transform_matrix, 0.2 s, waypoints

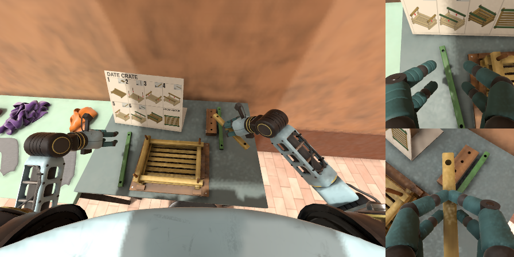R 459 -166 976, 49 32 -81, 54 -84 -1, 0, tips 19 -6 127, 19 4 126, -19 16 131, -19 -15 131. L 401 358 985, 57 -9 -82, -15 -99 0, 38, tips 19 27 131, 19 -27 131, -19 -27 131, -19 27 131. Base. Head 0 57. Camera 122 0 1488, 54 0 -84, 0 -100 0
right matrix: 0.683 0.544 0.487 0.459 0.439 -0.839 0.321 -0.166 0.584 -0.006 -0.812 0.976; gripper: 0.000; thumb: 0.019 -0.006 0.127; index: 0.019 0.004 0.126; middle: -0.019 0.016 0.131; ring: -0.019 -0.015 0.131
left matrix: 0.811 -0.146 0.567 0.401 -0.119 -0.989 -0.085 0.358 0.573 0.002 -0.819 0.985; gripper: 0.038; thumb: 0.019 0.027 0.131; index: 0.019 -0.027 0.131; middle: -0.019 -0.027 0.131; ring: -0.019 0.027 0.131
base: 0.000 0.000 0.000
head: -0.001 1.001

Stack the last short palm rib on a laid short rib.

right matrix: 0.681 0.550 0.484 0.459 0.444 -0.835 0.324 -0.166 0.583 -0.006 -0.813 0.977; thumb: 0.019 0.007 0.121; index: 0.019 -0.014 0.115; middle: -0.019 -0.015 0.113; ring: -0.019 0.016 0.113
left matrix: 0.809 -0.159 0.566 0.401 -0.128 -0.987 -0.095 0.358 0.574 0.004 -0.819 0.986; middle: -0.019 -0.028 0.131
base: -0.026 0.004 -0.042
